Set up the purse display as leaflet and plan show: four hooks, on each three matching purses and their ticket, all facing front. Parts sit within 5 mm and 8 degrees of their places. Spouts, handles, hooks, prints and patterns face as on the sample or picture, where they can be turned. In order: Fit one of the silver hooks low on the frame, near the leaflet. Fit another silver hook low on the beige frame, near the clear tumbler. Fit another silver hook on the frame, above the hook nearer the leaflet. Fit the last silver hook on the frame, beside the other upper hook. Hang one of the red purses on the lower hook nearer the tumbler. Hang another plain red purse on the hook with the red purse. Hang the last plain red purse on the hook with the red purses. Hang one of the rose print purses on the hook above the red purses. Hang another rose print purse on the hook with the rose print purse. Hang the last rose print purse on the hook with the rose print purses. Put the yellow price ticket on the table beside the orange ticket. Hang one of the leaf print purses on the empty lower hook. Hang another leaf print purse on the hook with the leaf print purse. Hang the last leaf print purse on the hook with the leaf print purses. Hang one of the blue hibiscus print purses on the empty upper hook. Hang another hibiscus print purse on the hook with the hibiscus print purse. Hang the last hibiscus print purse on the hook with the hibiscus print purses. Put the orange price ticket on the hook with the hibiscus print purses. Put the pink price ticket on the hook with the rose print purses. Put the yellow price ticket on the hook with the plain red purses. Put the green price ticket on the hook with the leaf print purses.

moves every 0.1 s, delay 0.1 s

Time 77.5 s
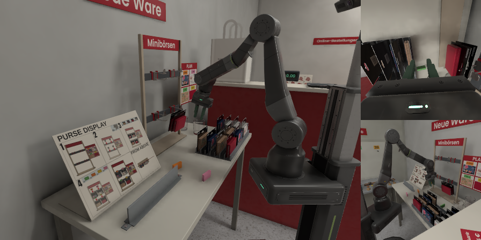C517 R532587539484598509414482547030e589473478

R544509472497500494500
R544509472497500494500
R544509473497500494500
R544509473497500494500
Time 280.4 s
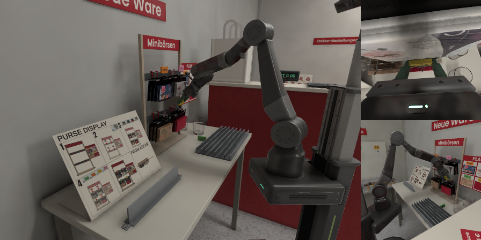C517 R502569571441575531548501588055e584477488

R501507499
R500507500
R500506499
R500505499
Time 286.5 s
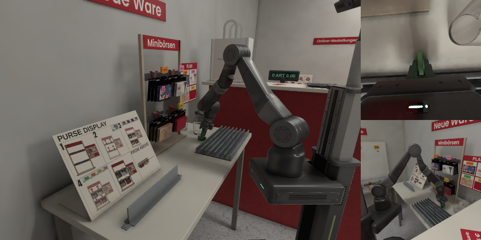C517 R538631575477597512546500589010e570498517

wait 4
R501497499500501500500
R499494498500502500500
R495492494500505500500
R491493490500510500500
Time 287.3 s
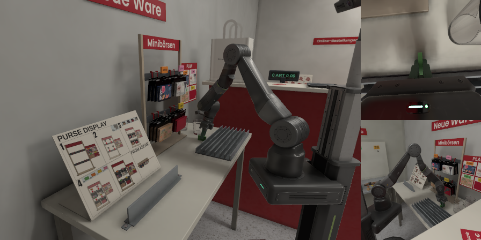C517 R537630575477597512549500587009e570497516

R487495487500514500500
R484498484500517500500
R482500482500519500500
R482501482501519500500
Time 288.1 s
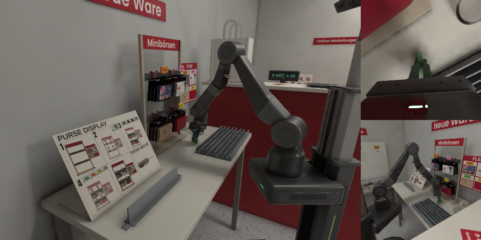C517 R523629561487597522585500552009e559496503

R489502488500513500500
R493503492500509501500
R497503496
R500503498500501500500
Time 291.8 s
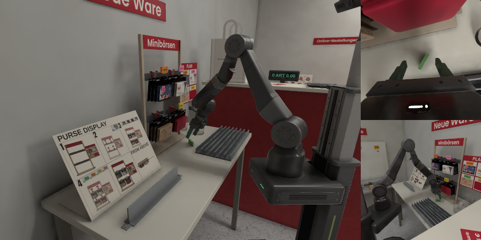C517 R518620556460590515550508586076e569489503

R505501502502482505500
R505502501502482505500
R505502501502482505500
R505501502502482505500
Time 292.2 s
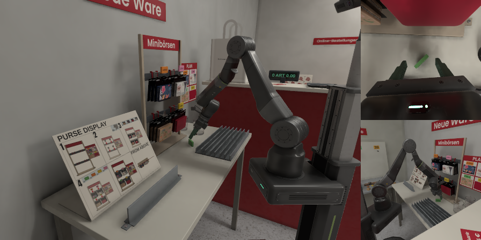C517 R520621557450587505525509596076e573491509

R505500501502483505500
R505501501502483505500
R506502501503483505500
R506501501503483505500
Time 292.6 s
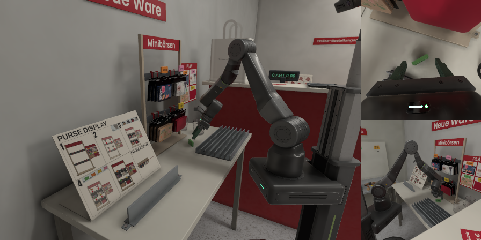C517 R522622558444583494499506600076e576494516

R506501501502482505500
R506502501502483504500
R505502501502485504500
R504501500501488503500
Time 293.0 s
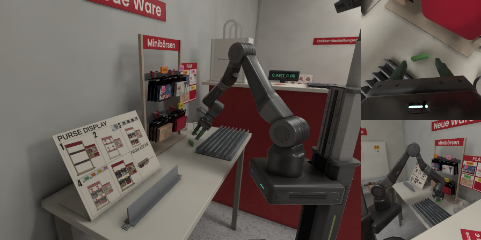C517 R524623559442579482473502596076e577498521

R503500499500493502500
R502499499500497501500
hold
hold
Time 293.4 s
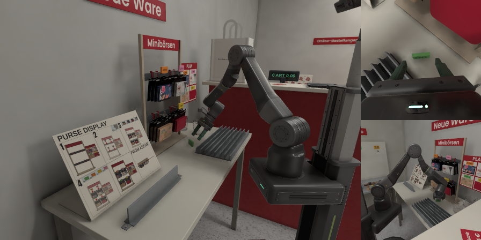C517 R525623559441578477464500593076e577499523

R500500499
hold
hold
hold
R500499499
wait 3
R498502498
R495505497
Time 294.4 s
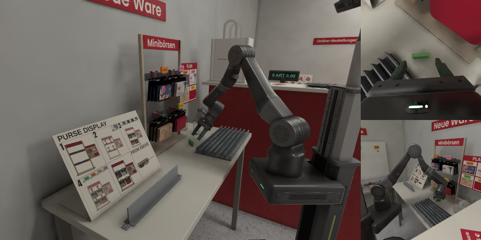C517 R525623559441578477464501593076e577499523

R492510496
R490513496501499500500
R489514496
R490513495
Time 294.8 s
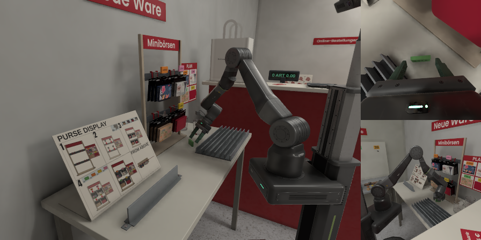C517 R520629557442578477463500593076e573503525

R493509496
R496505497
hold
hold
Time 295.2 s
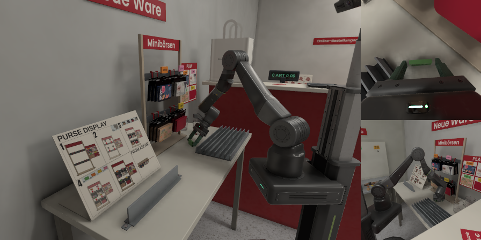C517 R518632556442578477463500593076e571505525

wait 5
R501499500500500500460
R501499499500500500460
R501499499500500500460
R500499499500500500460
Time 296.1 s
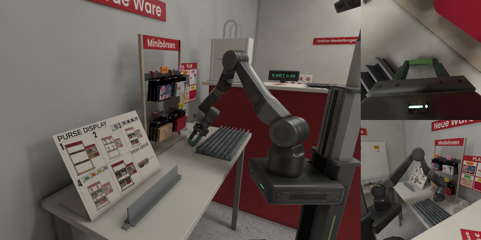C517 R518632557442578477463500593056e571505525

R500499499500500500490
R501499499500500500490
R501499499500500500490
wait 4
R501496499
R500491498500501501500
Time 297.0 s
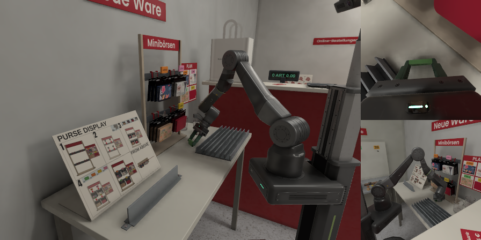C517 R518631556442578477463500593055e571504525

R497480495500504501500
R493469490500508500500
R490460485500511500500
R488456483500513501500
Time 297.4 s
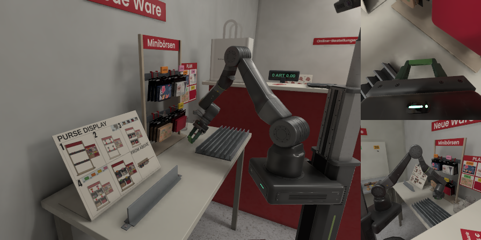C517 R516621554440578482471500596055e574495515

R487454483500514501500
R486453482500514501500
R486453482500514501500
R487453482500514501500
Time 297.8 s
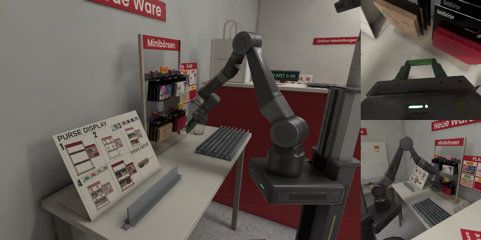C517 R510601546436577495492500600055e580481497

R487454481500515500500
R487454481500515500500
R487454482500515501500
R485456483500515501500
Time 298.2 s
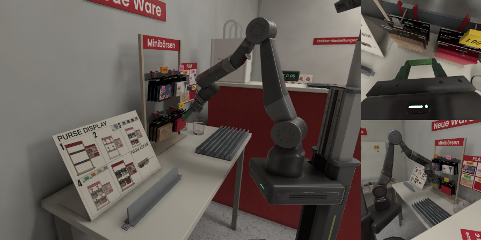C517 R504581539436577509514500599055e589473478

R479466484500515501500
R470476486500515501500
R462487489500514501500
R459495491500513501500
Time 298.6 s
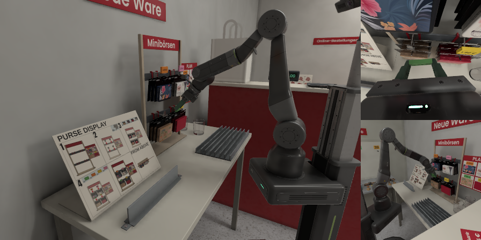C517 R493568532439576523536500593055e588472471

R467499494500510501500
R479499496501506502500
R492499498500503501500
R499499499
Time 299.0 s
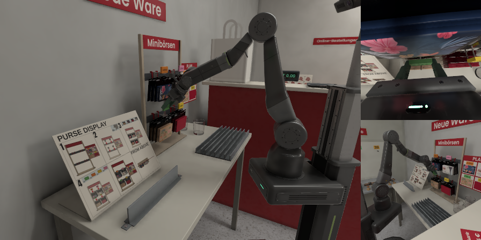C517 R480568530442575531547500588055e581474471

hold
hold
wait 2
R501500500
R501501500
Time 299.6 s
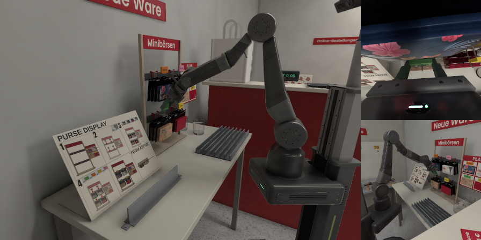C517 R480568530442576531547500588055e581475471

R500503500501501501500
R500505500
R500507499
R501507499
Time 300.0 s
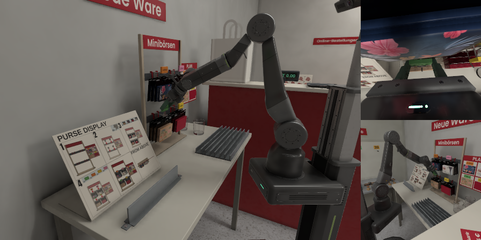C517 R480569530442575532548500588055e579475471

R501507500
R500506500
R500506500
R500506500
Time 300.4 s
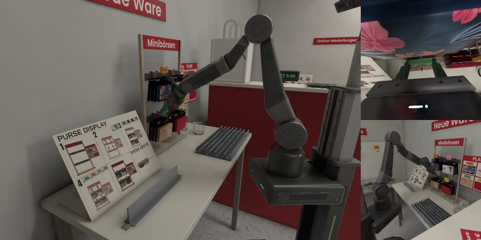C517 R480573530442575532548500588055e577476472

R501504500
R501502500
hold
R500500499
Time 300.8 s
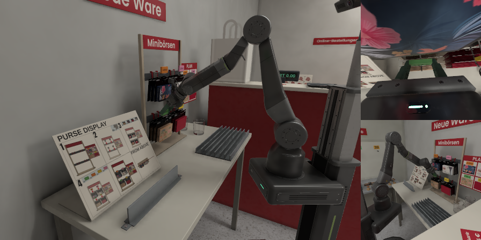C517 R480574531442575532548500588055e577476472

hold
hold
R501499500500500500514
hold
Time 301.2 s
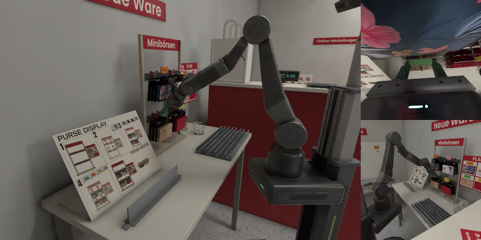C517 R480575530442575532548500588055e577476472

hold
hold
R501500499
hold
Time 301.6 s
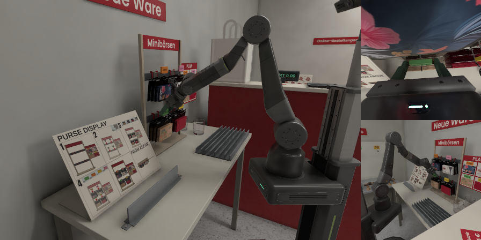C517 R480575531442575532548500588069e577476472

hold
hold
R503496498
R507492496
R515486492
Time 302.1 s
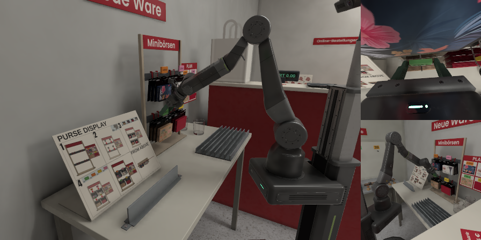C517 R480574530442575532548500588069e578475472

R522482488500500500540
R531482483
R537484480
R539485479
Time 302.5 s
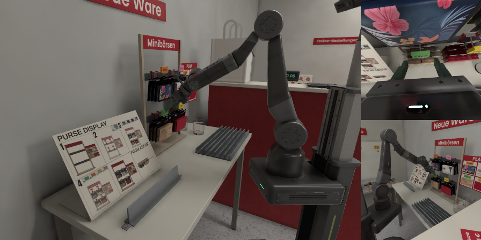C517 R491567524442575532548500588076e593470466

R537487480
R528491485
R517494490
R507498495
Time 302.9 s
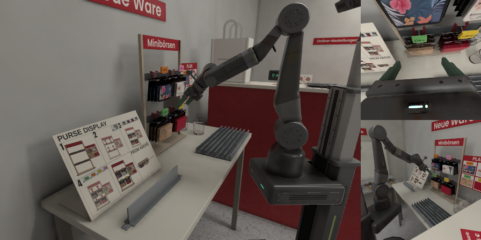C517 R505562517442575532548500588109e607468461

R502499499
R500500500
hold
hold
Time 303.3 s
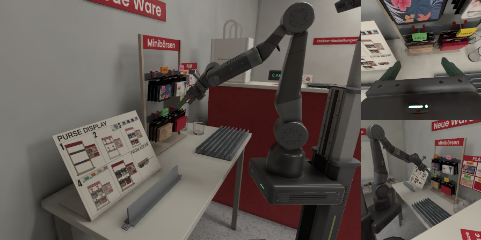C517 R506562516442575532548500588109e607468461

hold
hold
hold
hold
